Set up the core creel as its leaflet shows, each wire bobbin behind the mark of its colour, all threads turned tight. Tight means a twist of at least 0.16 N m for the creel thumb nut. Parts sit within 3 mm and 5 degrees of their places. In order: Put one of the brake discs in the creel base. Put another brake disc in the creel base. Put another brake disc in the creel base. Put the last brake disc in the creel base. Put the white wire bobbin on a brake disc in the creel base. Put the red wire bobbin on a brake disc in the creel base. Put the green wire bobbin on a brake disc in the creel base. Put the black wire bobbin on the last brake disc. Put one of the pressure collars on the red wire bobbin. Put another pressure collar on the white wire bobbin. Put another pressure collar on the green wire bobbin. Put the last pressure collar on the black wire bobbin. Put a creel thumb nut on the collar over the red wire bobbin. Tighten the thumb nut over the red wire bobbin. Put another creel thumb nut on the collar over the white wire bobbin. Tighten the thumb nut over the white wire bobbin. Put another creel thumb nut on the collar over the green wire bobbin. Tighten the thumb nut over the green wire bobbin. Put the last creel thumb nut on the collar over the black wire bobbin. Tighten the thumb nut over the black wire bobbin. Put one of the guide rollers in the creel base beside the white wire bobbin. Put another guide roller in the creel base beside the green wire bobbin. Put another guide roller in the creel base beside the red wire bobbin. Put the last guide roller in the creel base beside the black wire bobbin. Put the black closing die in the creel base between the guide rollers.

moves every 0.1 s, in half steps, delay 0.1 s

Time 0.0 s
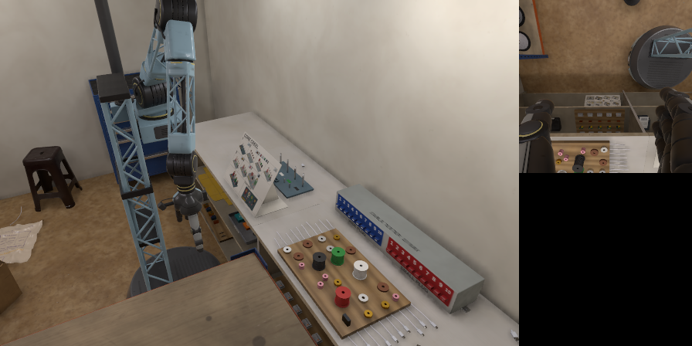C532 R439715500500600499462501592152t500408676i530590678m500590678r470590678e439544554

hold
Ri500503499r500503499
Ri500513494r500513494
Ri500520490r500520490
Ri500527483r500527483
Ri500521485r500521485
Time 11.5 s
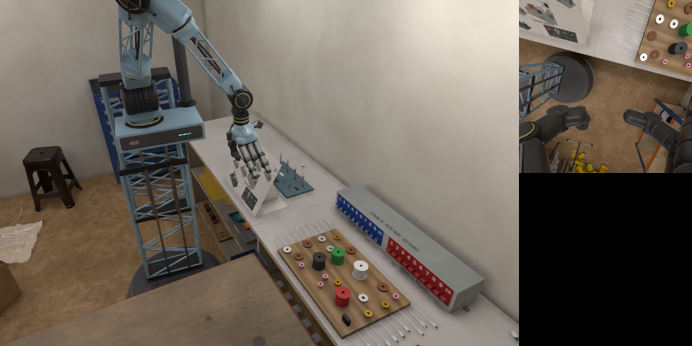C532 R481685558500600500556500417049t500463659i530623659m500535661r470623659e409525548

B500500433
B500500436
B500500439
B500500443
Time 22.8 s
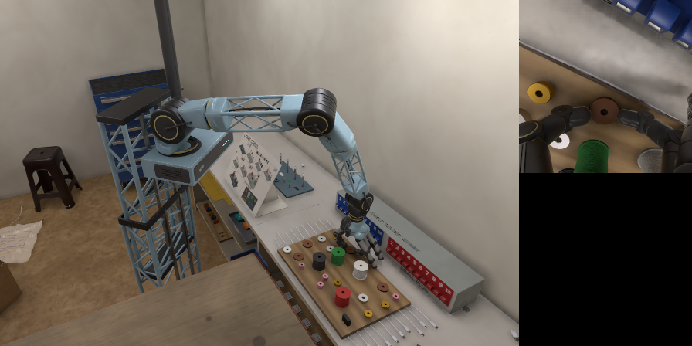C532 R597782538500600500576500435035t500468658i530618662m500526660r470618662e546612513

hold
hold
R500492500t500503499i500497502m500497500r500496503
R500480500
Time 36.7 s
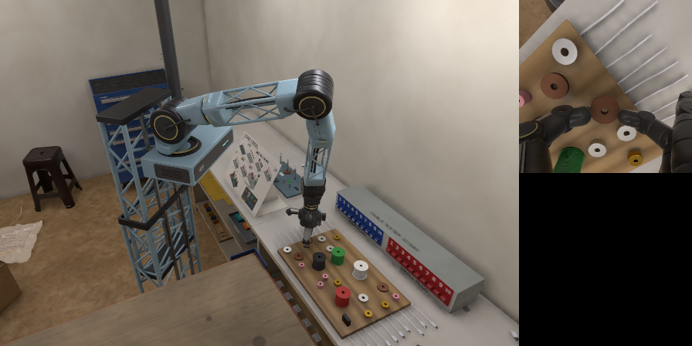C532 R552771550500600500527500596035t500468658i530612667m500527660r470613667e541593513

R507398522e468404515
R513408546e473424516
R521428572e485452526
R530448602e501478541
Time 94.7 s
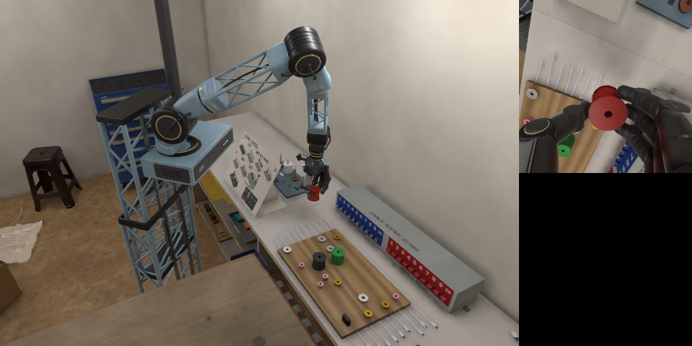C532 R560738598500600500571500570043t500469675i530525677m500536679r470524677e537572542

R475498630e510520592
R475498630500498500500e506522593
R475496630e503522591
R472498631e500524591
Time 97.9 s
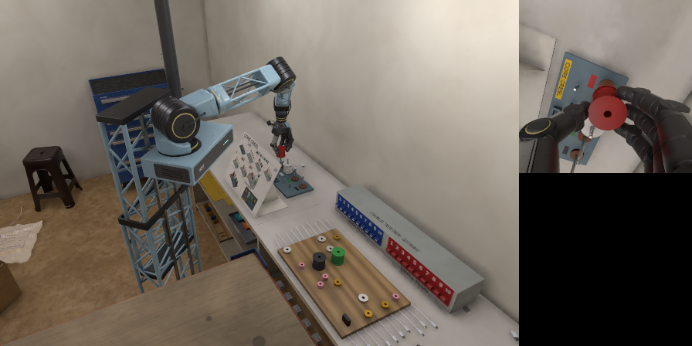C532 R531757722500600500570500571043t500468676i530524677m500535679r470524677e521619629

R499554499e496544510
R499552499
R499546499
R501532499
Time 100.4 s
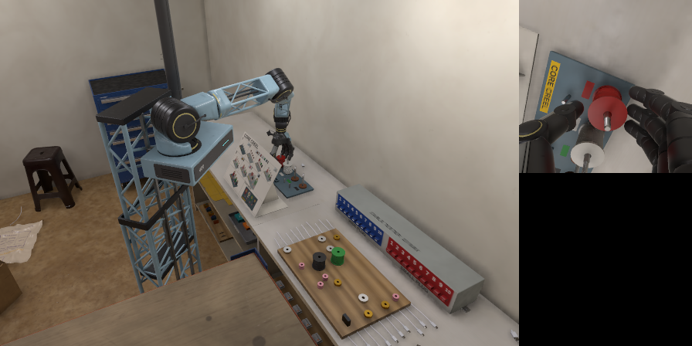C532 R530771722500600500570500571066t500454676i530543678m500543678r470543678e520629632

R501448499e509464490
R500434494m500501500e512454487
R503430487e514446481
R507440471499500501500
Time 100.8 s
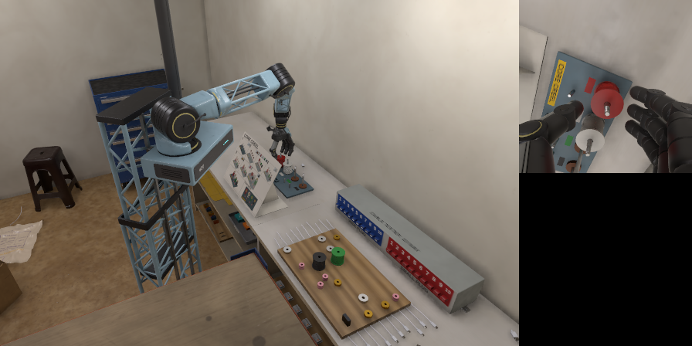C532 R531760722501600501570499571067t500454676i530545678m500544678r470545678e522619628

R515452438
R524464406
R530476382e543436418
R532486371e544444411
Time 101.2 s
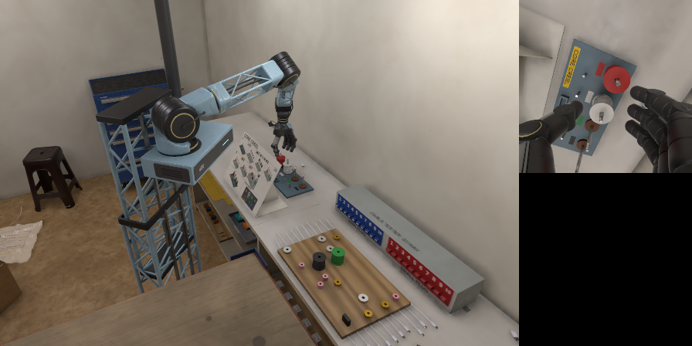C532 R534751707501600501570499571068t500454676i530545678m500545678r470545678e529606616

R532494365499498501500e540450410
R533498363499496501500e534452410
R533500363e531460410
R533498366499496501500e529464410
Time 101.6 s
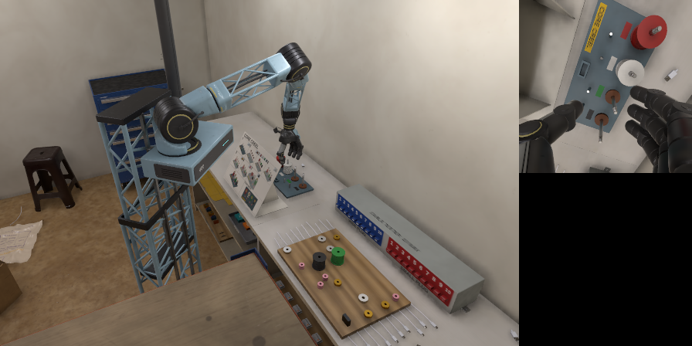C532 R541749679501600501569499572068t500454676i530545678m500545678r470545678e536595597

R533500366e523466411
R533500366499498501500e519468412
R533498366499496501500e516470410
R532498365e514474408
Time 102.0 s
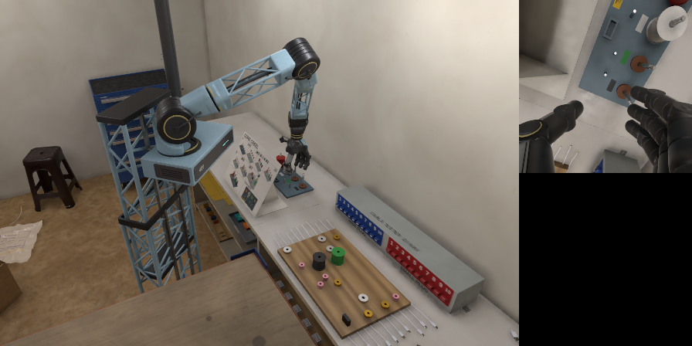C532 R548749651500600501567499574068t500454676i530545678m500545678r470545678e540587579

R530500366500498500500e511478406
R532500368500496500500e508480406
R533500366e504482408
R533500366499498501500e503484403
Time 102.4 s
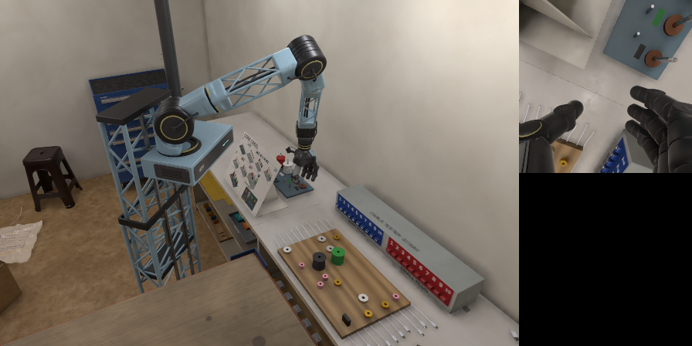C532 R555749623500600501565499576068t500454676i530545678m500545678r470545678e542582559

R533500366499498501500e500488401
R533498366499496499500e495490400
R532500368499496499500
R532500368i500499500
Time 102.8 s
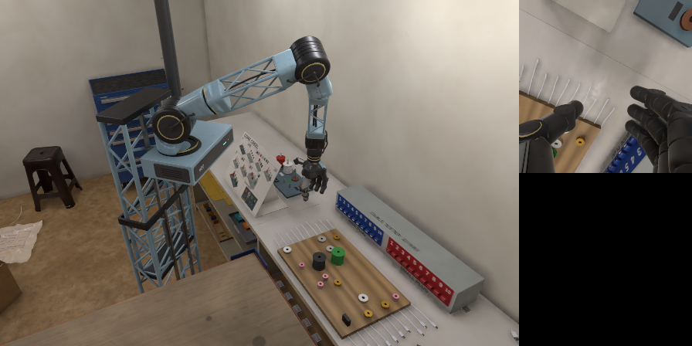C532 R562749595501600500563500577068t500454676i530545678m500545678r470545678e541580538

R535500368500498500500
R533500366500496500500e479504391
R532500368
R532502368500498500500
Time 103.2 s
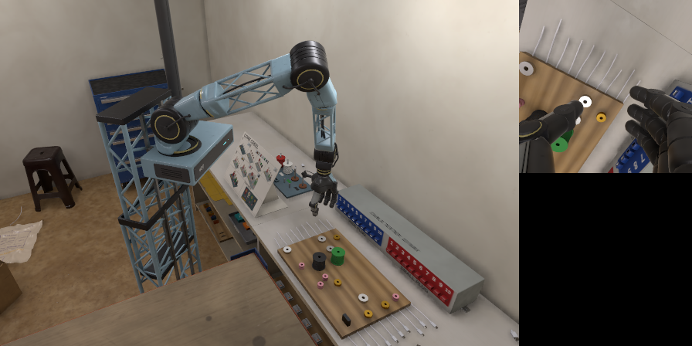C532 R569749567500600500562500579068t500454676i530544678m500545678r470545678e537580516

R532504368500498500500
R532508368500498500500e468524397
R532518373e472534408
R527532388e477542421
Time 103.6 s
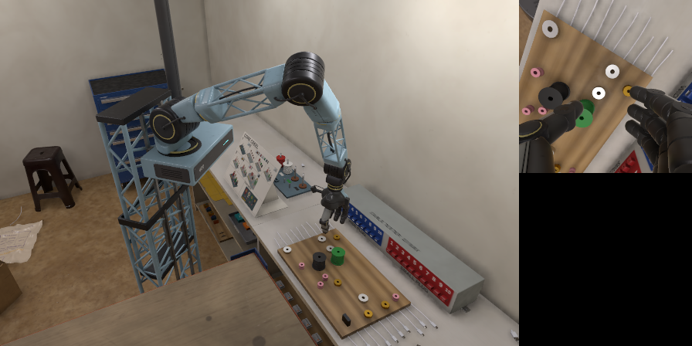C532 R576750539500600500560500580068t500454676i530544678m500545678r470545678e530585494

R519546421e493546454
R513550452e504544477
R507544480
R502530494
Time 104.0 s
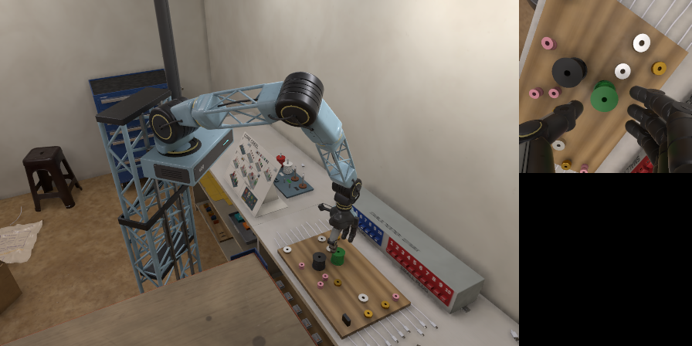C532 R580760524500600501560500580068t500454676i530544678m500545678r470545678e530594487

R499516501
hold
hold
hold
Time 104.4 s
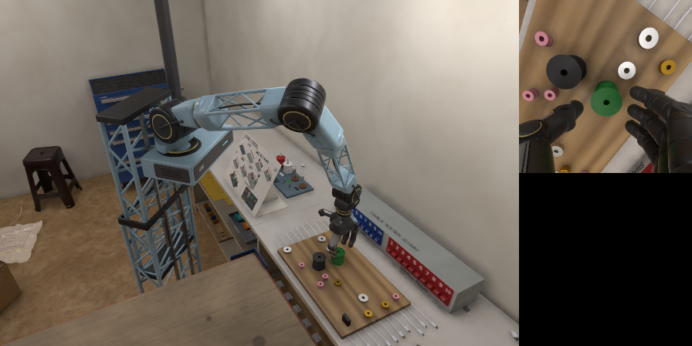C532 R580763524500600500561500580068t500454676i530544678m500545678r470545678e531595488

R500508500
R500518500
R501532501
R501538501
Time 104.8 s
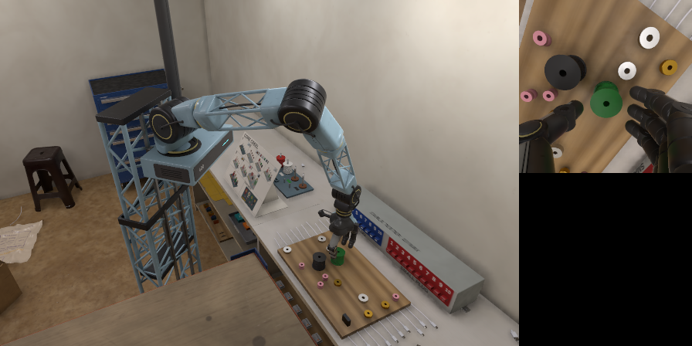C532 R580765524500600500560500580068t500454676i530544678m500545678r470545678e532598489

R499534501
R497522500
R500510500
hold
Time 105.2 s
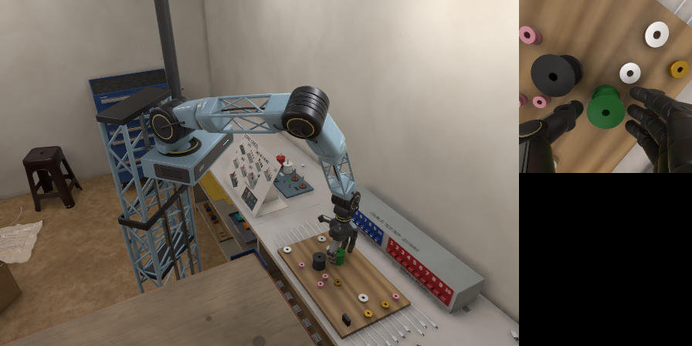C532 R580772524500600500561500580068t500454676i530544678m500545678r470545678e534602490

hold
Rt500502500i500498500m500498500r500498500
Rt500506500i500495500m500495500r500495500
Rt500509500i500492500m500492500r500491500
Rt500511500i500490500m500490500r500489500
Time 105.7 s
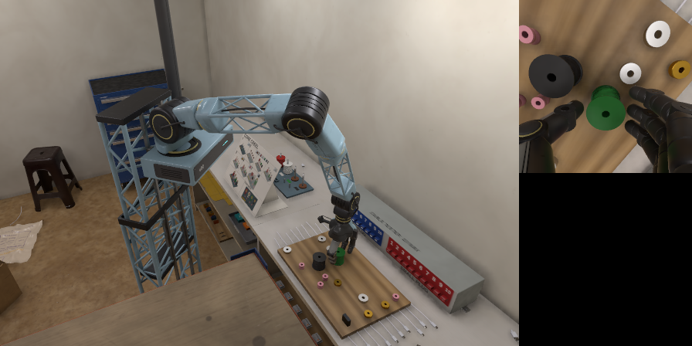C532 R580772524500600500561500580062t500456676i530542678m500542678r470542678e534602490

Rt500512500i500489500m500489500r500489500
Rt500503499i500498500m500498500r500498499
Rt500504499i500499500m500499500r500498500
Rt500508497i500498499m500496499r500497499
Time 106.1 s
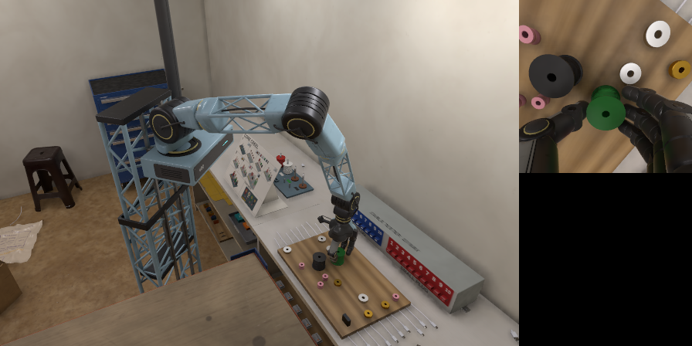C532 R580772524500600500561500580047t500465676i530533678m500535678r470532678e534602490

Rt500512497i500495499m500493499r500494499
hold
Rt500510497i500496499m500491498r500496499
Rt500510498i500497500m500489498
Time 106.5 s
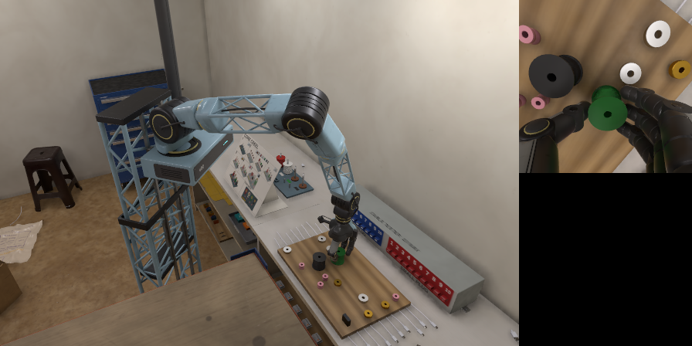C532 R580772524500600500561500580044t500469675i530529677m500535678r470527677e534602490

Ri500497500r500498500
Rt500509498m500488497
Rm500487497r500498500
R500498500
R500490500
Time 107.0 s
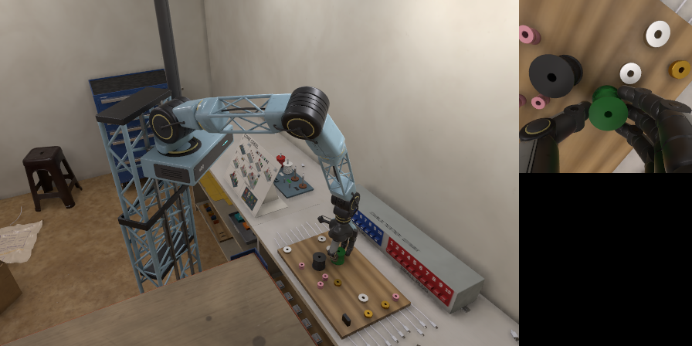C532 R580772524500600500561500580043t500469675i530526677m500536678r470525677e534602490

R500480500
R500458500e485470490
R500436500e478454486
R499410507e473434492
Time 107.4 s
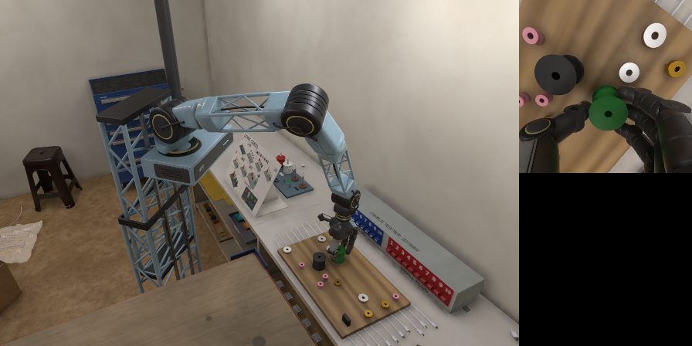C532 R580766524501600500561500580043t500469675i530526677m500536678r470524677e531596488

R497396516e469422496
R491400543e475424513
R486414570e488432535
R482436599500502503500e505446558
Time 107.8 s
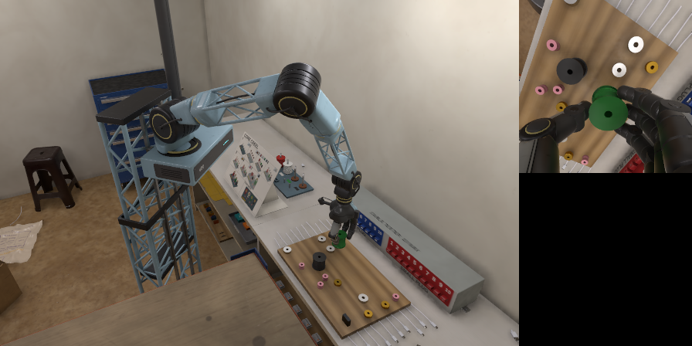C532 R578746530501600500561499580043t500469675i530526677m500536678r470524677e526580492

R480456619500504503500e517460574
R476476626499506501500e526474585
R474490629500508500500e530486590
R474496629500508500500
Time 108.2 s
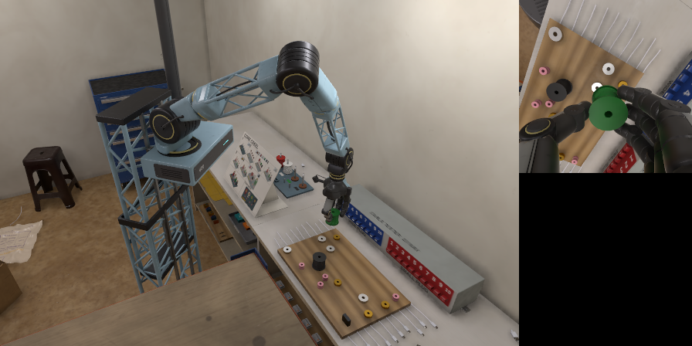C532 R574738555500600500563500577043t500469675i530526677m500536678r470524677e531573509

R474498629501506501500
R477498629501506501500
R477498629500508500500e523504595
R475498630500508500500e518506594
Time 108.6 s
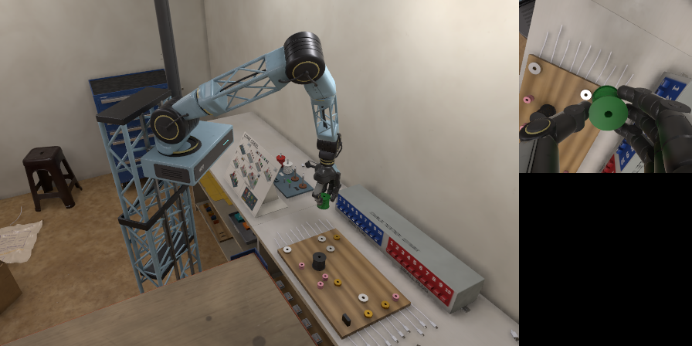C532 R569738582500600500567500574043t500469675i530526677m500536678r470524677e536573530

R474498629500506500500e514508595
R475498628500506500500e511510596
R475498628501508499500e507512594
R477498629501508499500
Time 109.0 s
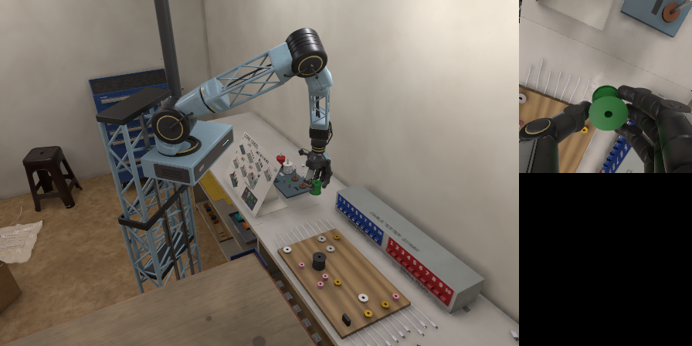C532 R564738609500600499571500570043t500469675i530526677m500536678r470524677e539575550

R474498629501506501500
R475496630501506501500
R475498628501508499500e497524591
R477498629501508499500
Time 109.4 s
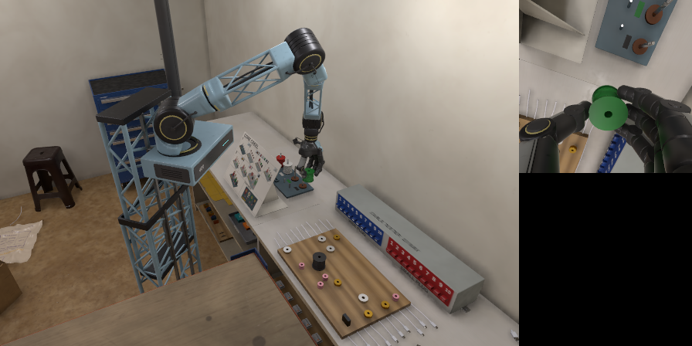C532 R559738636499600500575500566043t500469675i530526677m500536678r470524677e539579569

R475500628500506500500t500509498i500499500m500486497
R477502629500504500500
R475504628501504499500e487538590
R476512618e486542582
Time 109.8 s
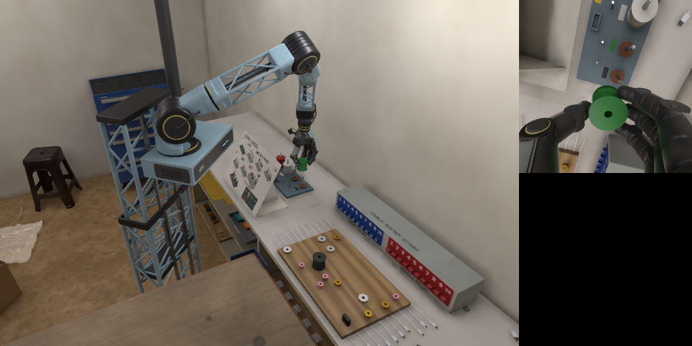C532 R554739664499600499578501563043t500469675i530525677m500536678r470524677e537587589

R479520602e487546574
R485530575e491546559
R491536546e495540539
R497534519
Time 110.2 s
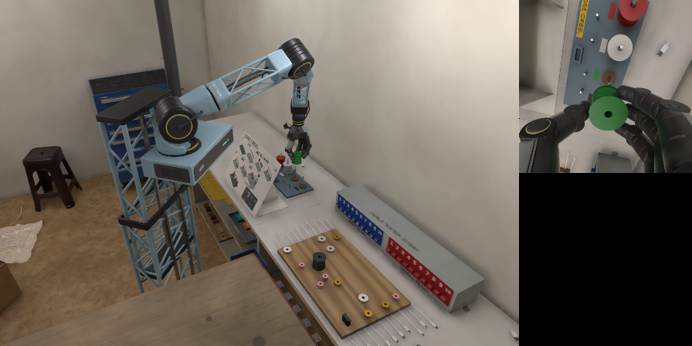C532 R549744683500600499579501562043t500469676i530525677m500536678r470524677e535597601

R500524506
R500512497
hold
hold
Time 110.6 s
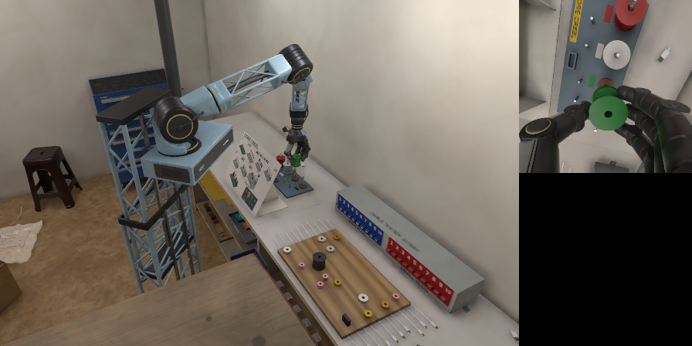C532 R549749685500600500578500562043t500469676i530525677m500536678r470524677e535599603

hold
R497504497
R496510496
R496516496
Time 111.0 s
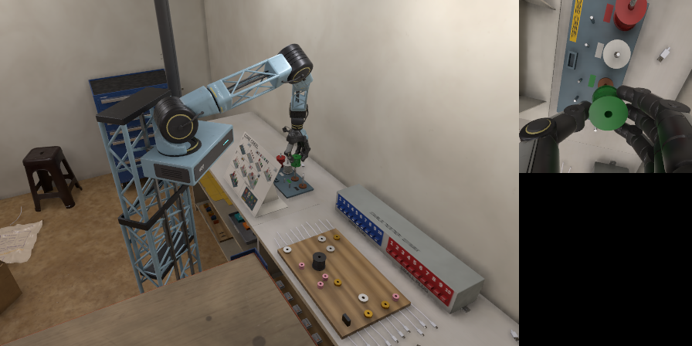C532 R549750684500600500578500562043t500469676i530525677m500536678r470524677e535600603

R499522499
R499532499t500509498m500485496r500499500
R499542499
R499550499
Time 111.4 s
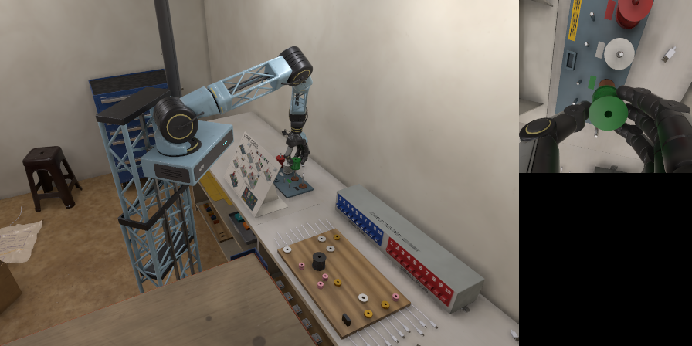C532 R549755684500600500578500562043t500469676i530525677m500536678r470524677e535604605

R500556500e502544513
R499554499e504546511
R499548499e502540510
R499532499e501528508
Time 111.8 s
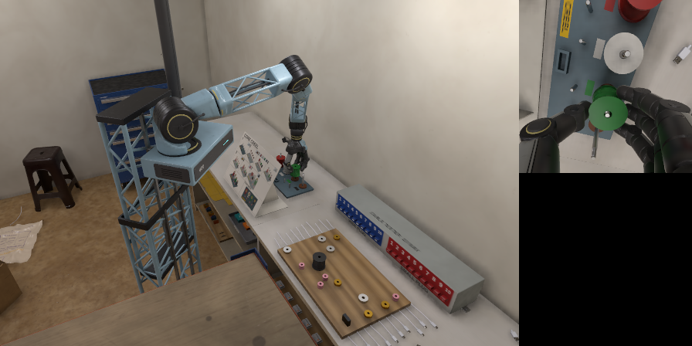C532 R549767684500600500578500562043t500469676i530525677m500535678r470523677e536614607

R500518500
R501506499
Rt500507499m500489498
R499500499t500502500m500496500
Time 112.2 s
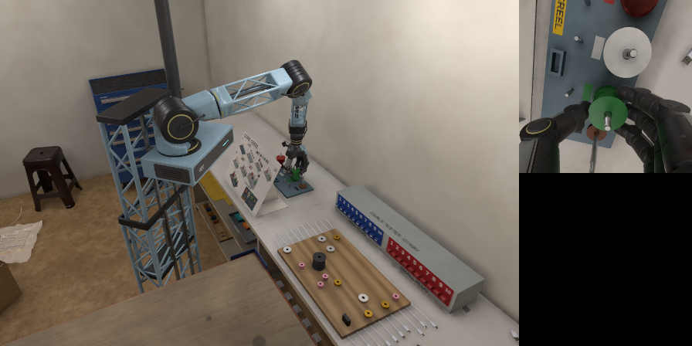C532 R549771684500600500578500562043t500469676i530525677m500535678r470523677e536616608

Rt500500499m500501500
R500500500t500500499i500501500r500501500
Rt500499500i500502500m500501500r500502500
Rt500499500m500501500
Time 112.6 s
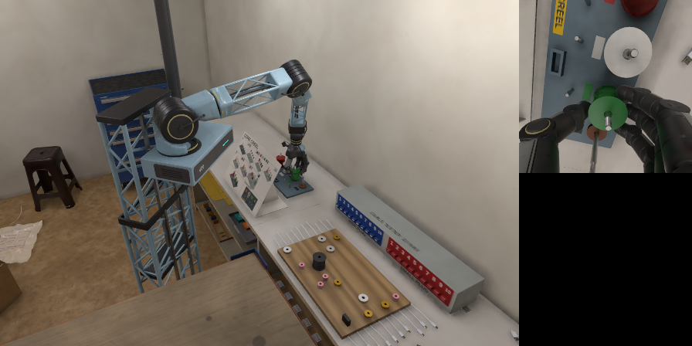C532 R549771684500600500578500562046t500467676i530525677m500537678r470524677e536616608

Rt500497500i500504500m500503500r500504500
Rt500493500i500509501m500506500r500510501
Rt500490500i500513501m500509500r500514501
Rt500490500i500513501m500509500r500515501
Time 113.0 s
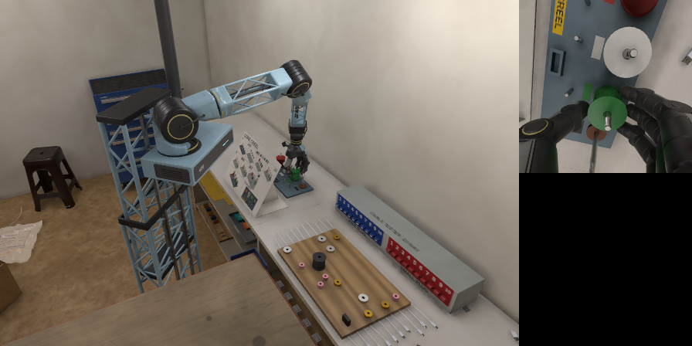C532 R549771684500600500578500562058t500461676i530534678m500543678r470533677e536616608

Rm500506500
Ri500505500m500502500
Rm500499500
Rm500498500
Ri500501500m500497500
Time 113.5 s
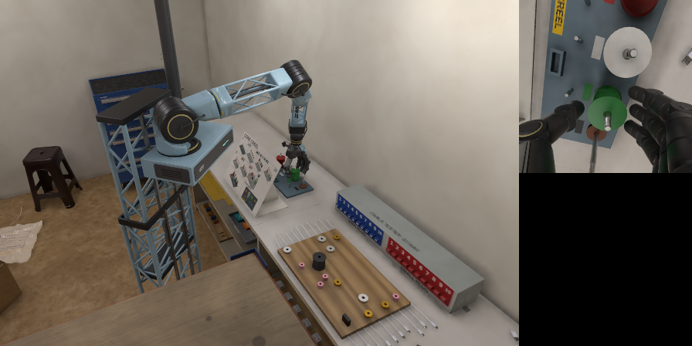C532 R549771684500600500578500562068t500455676i530543678m500546678r470543678e536616608

Rm500497500
hold
R499498499t500498500i500502500m500500499r500502500
R499488499
R500474500m500501500
R503452500
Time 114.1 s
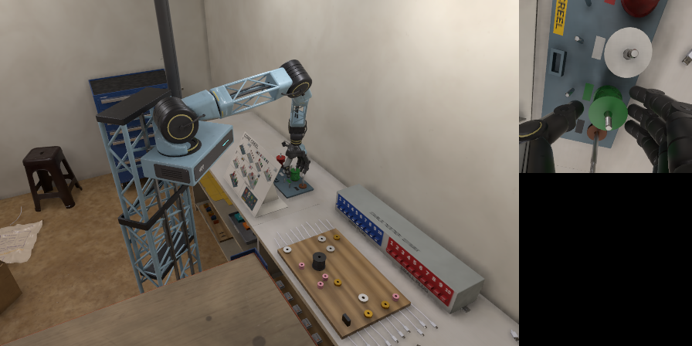C532 R549769684500600500578500562068t500454676i530544678m500545678r470544678e535613607

R500434497
R502428489
R504436474e505448467
R511452443e513452450
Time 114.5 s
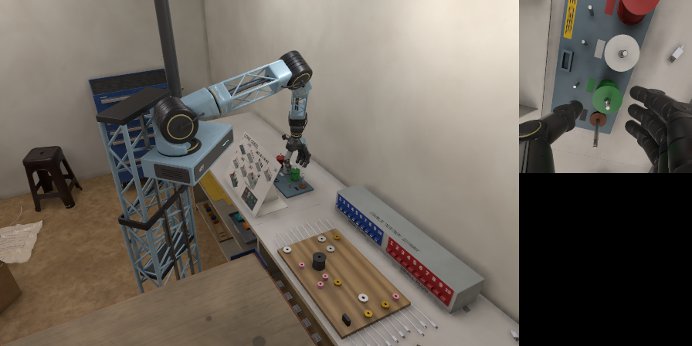C532 R549756683501600501578499562069t500453676i530545678m500545678r470544678e535602603

R519464412e517450432
R524478385e519454421
R526488374e519460415
R525496370e517466414
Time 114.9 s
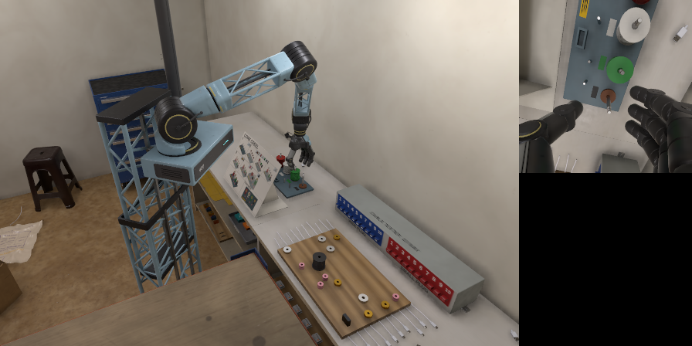C532 R553750663501600501578499562069t500453676i530545678m500545678r470544678e539591587

R525498370e515468414
R520500368e512472414
R519500367e508472416
R515500366e505474416
